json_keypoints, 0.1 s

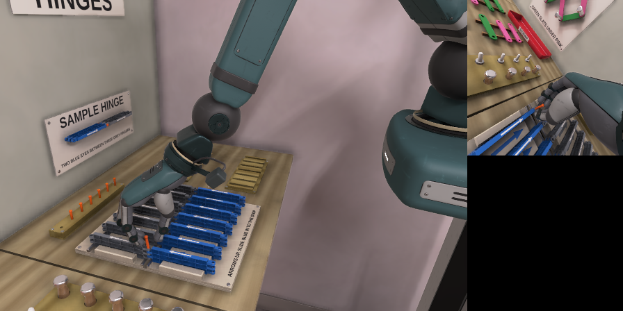R 503 301 63, 0 0 -100, 84 54 0, 15, tips 15 32 124, 24 62 125, 7 62 125. Base. Camera 215 647 414, 34 -85 -41, -92 -39 4
{"arm": {"points": [503.4, 300.7, 183.2, 488.7, 291.5, 63.2, 518.3, 310.3, 63.2], "thumb": [15.4, 32.0, 124.4], "index": [23.6, 62.1, 125.2], "middle": [6.5, 62.2, 125.3]}, "base": [0.0, 0.0, 0.000]}

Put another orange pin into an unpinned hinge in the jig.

{"arm": {"points": [510.0, 299.7, 195.4, 495.2, 290.6, 75.4, 525.0, 309.3, 75.4], "index": [23.6, 61.9, 125.2], "middle": [6.6, 62.2, 125.4]}, "base": [0.1, 0.0, 0.000]}
